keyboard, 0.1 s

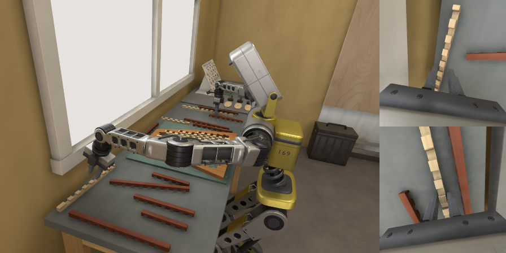R 256 652 1705, 0 100 1, 30 -1 95, 22. L -332 602 791, -32 94 13, 87 34 -35, 25. Base. Camera 670, 3 42 91, 100 -8 0

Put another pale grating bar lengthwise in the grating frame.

R> x21
